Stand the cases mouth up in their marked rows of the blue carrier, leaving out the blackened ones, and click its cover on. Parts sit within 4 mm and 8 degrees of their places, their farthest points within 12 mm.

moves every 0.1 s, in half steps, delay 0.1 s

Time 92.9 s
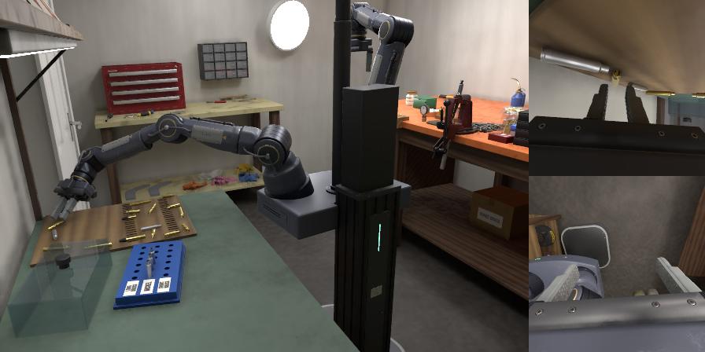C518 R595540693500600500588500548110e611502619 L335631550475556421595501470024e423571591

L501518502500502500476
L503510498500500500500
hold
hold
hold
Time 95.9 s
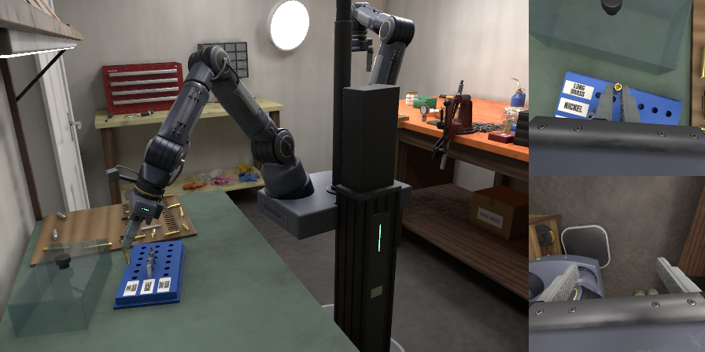C518 R595540692500600500588500548110e611502619 L417615468453587483464499593010e464519539

L523522473495482511500e492512488
L511514491e497506492
L503502498
hold
hold
hold
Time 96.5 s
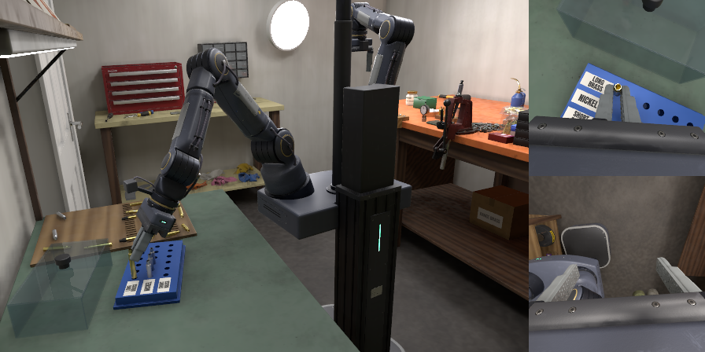C518 R595540692500600500588500548110e611502619 L421619462450583474454499589010e463521536

hold
L499498503
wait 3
L499500503
L501502504
L501502504499500498500
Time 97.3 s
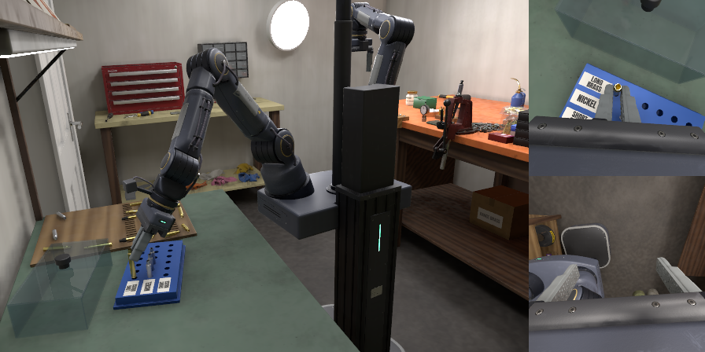C518 R595540692500600500588500548110e611502619 L421619463450583475454499589010e463521536

L501502502
L501502502
L501506502
L501510502
L501510502
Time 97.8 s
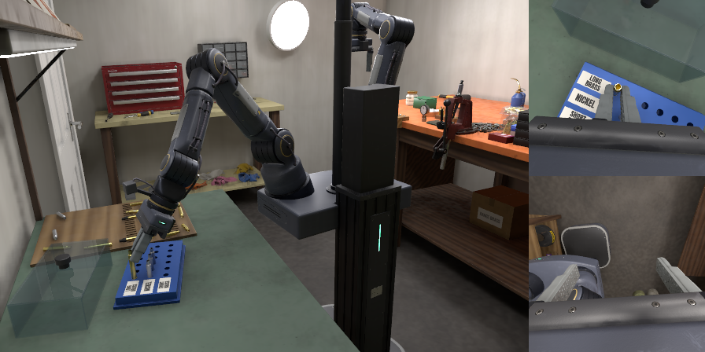C518 R595540692500600500588500548110e611502619 L421621463451583474454500589010e463521536

L502510499
L502510499
L500508500
L501508502
L501506502500500500510
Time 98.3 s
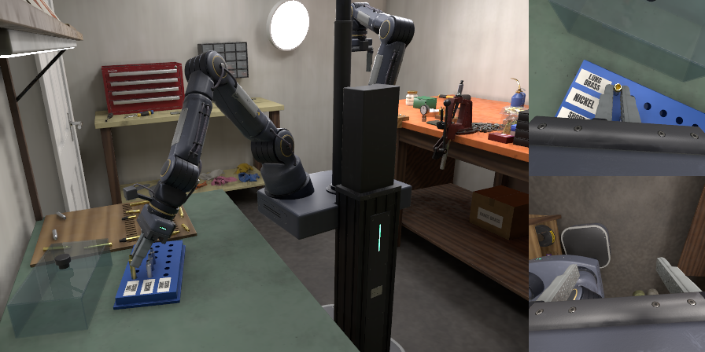C518 R595540692500600500588500548110e611502619 L421624463451583474454500589010e462522534

L501502502500500500509
hold
L501500502
hold
hold
hold
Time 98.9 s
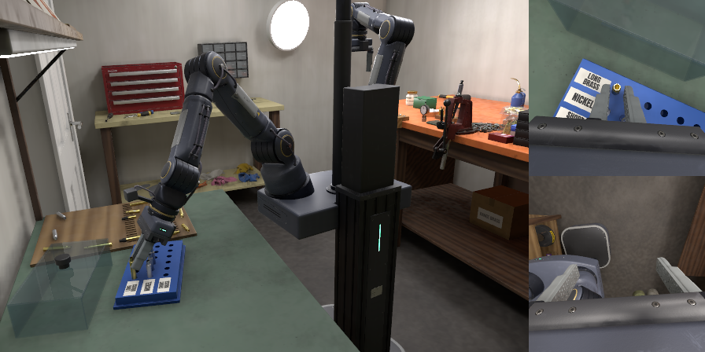C518 R595540692500600500588500548110e611502619 L421625463451583474454500589019e462523534

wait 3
L505484504
L509466511502496499505
L517448529504490492500
L524442551511482483500
L523452571518474476500
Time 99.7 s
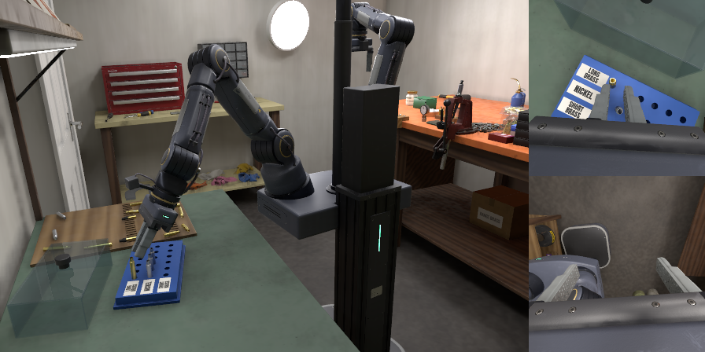C518 R595540692500600500588500548110e611502619 L423617467455586474450500586019e464518539

L522466584523466470500
L521480596527460468500
L520494609533456466500
L519504618537452466500
L514512625543450467500
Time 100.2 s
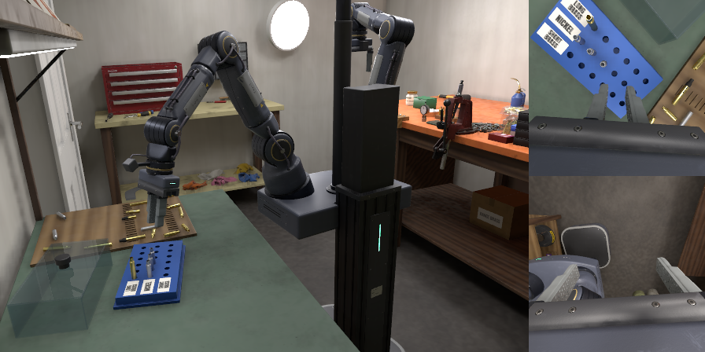C518 R595540693500600500588500548110e611502619 L429611492487598487423499564024e469510555

L511518635548450471500
L506522638551450476500
L502524640554448480500
L499526638555448485500
L495528636557450491500
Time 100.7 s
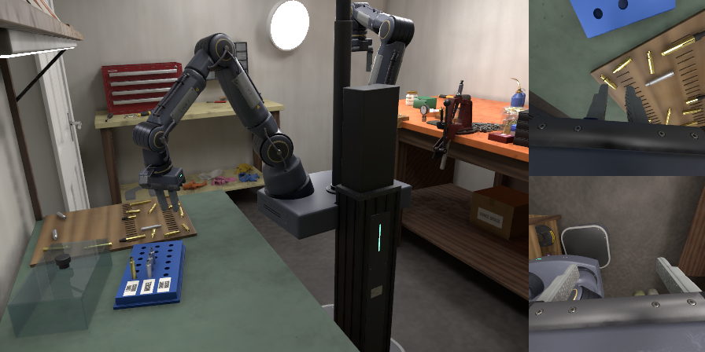C518 R595540693500600500588500548110e611502619 L430616527506595530402500522024e466511556

L492532635558448497500
L490534625554450502500
L488536612549454505500
L488534587540464509500
L493530558527476508500
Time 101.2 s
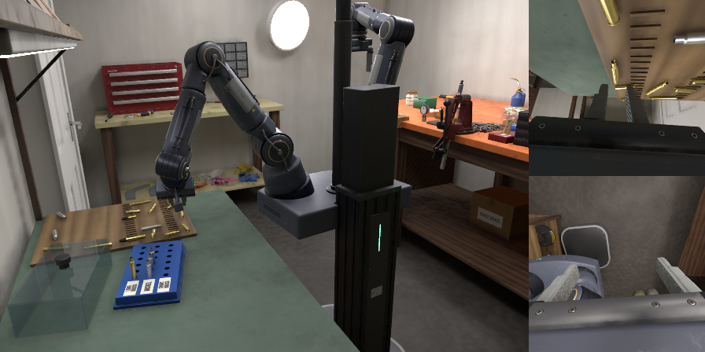C518 R595540693500600500588500548110e611502619 L428625560485571569402500479024e459516553

L497522531515486504500
L499510513
L502502503503498501500
hold
hold
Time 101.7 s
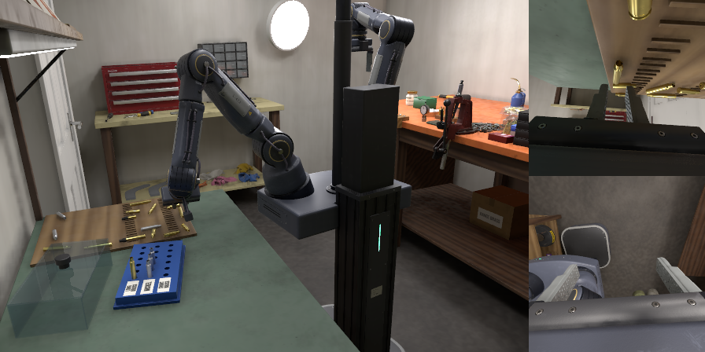C518 R595540693500600500588500548110e611502619 L427629566477563574405500470024e453521551

L500498500
hold
L502508499
L502520499
L502526499
L502524499500500500476
L503516501
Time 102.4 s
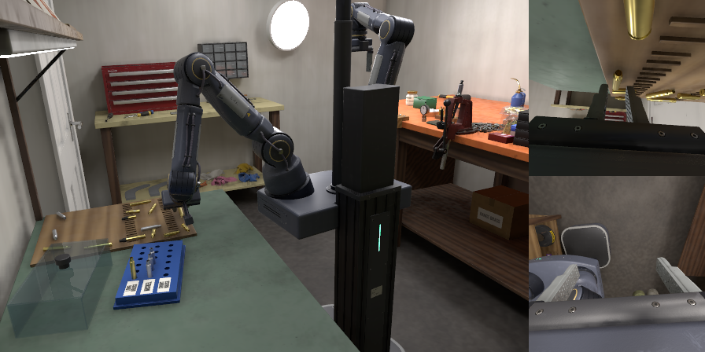C518 R595540693500600500588500548110e611502619 L427633565477563574405500470024e451523549

hold
hold
L500502500
hold
hold
L499490496497500499500
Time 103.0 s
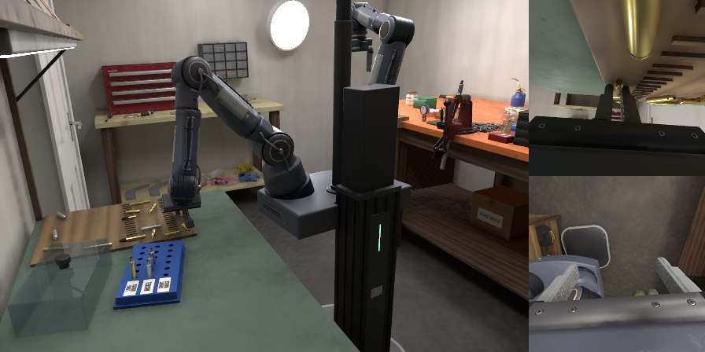C518 R595540693500600500588500548110e611502619 L427634565477562575405500470010e449525549

L501474490492502498500
L500454471483508497500
L500440447471514493500
L499442416457520490500
L499452390445524489500
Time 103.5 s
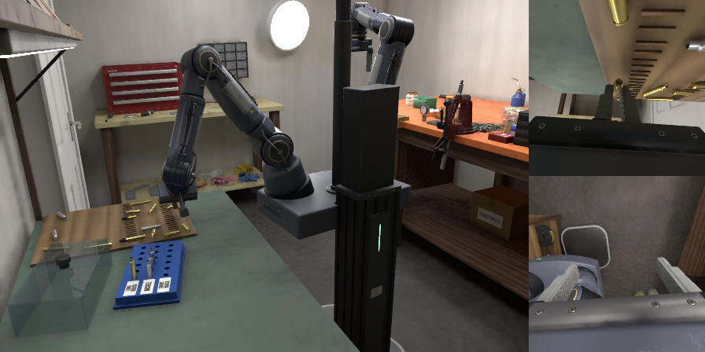C518 R595540693500600500588500548110e611502619 L427626559483572567403500475010e458516553

L496466372438526491500
L493474360435528493500
L492482359435528496500
L490486352432530500500
L490492355433530504500
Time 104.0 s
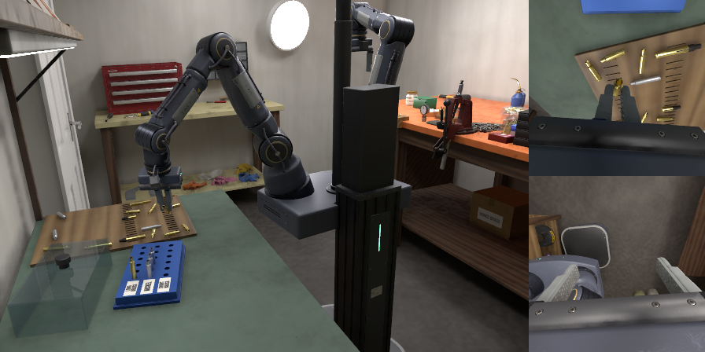C518 R595540693500600500588500548110e611502619 L426617526499598521400500500010e467510557

L487496355432530507500
L486500353433530511500
L484506361435528515500
L487518376442526515500
L490530399452522515500
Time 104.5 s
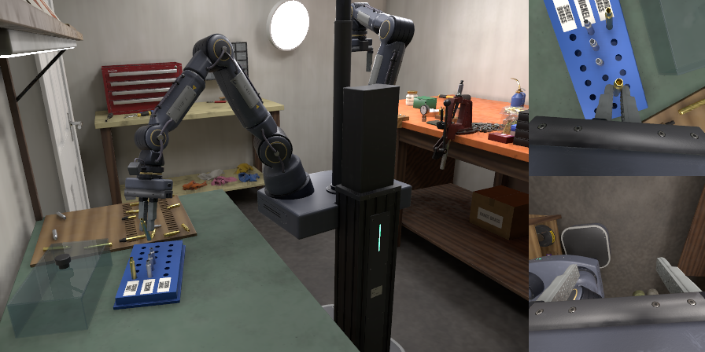C518 R595540693500600500588500548110e611502619 L421616487489592463403499526010e464512557

L494534430466514511500
L498532458480508506500
L501520483492504503500
hold
hold
